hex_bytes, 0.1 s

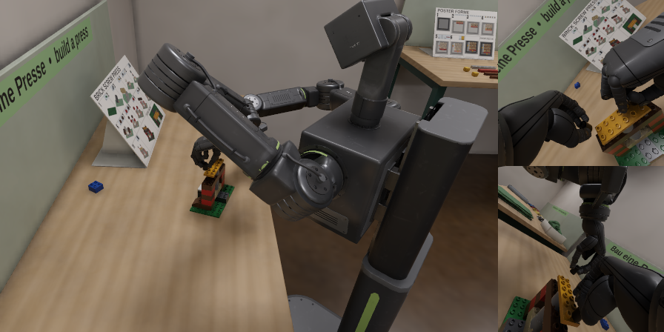R -52 584 905, -30 85 -43, -50 -53 -68, 0, tips 18 37 68, 15 40 105, 5 37 62, -8 34 56, -19 32 50. L -79 570 841, -3 100 -1, 97 3 -22, 9, tips 12 -30 104, 20 -51 105, 5 -51 105, -9 -36 47, -18 -35 42. Base. Camera 737, 4 56 83, 100 -8 0

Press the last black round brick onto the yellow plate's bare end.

7FC7FD7FE800800800FFF80080080080080080080080080080080080080080080080C81A809800800800FFF800800800800800800800800800800800800800800800800800800
